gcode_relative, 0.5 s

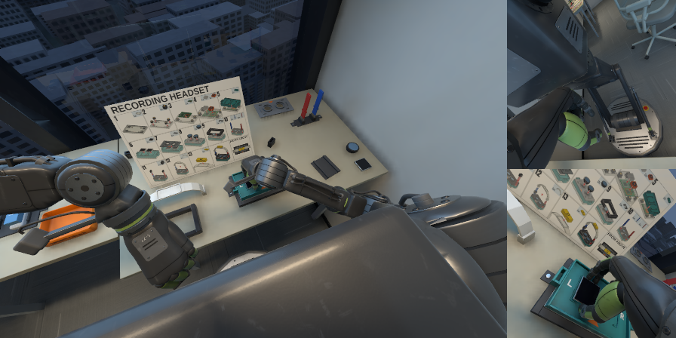R 384 -121 53, 0 -1 -100, 100 4 0, 46, tips 15 15 125, 24 76 125, 6 76 125, -10 42 58, -22 41 52. L 169 112 212, 0 0 -100, 95 33 0, 14, tips 15 -26 124, 15 -67 125, 6 -44 74, -10 -40 66, -22 -39 59. Base. Head -20 58. Camera 87 -23 623, 50 -18 -85, -34 -94 0

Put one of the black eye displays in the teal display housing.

T1 G91 G1 X0.2 Y0.8 Z1.0 A0.0 B0.0 C0.0 S57.7
T1 M100 (thumb) 0.0 -11.9 0.2
T1 M100 (index) 0.2 7.9 0.2
T1 M100 (middle) 0.1 8.5 0.9
T2 G91 G1 X0.0 Y0.0 Z0.0 A0.0 B0.0 C0.0 S14.4
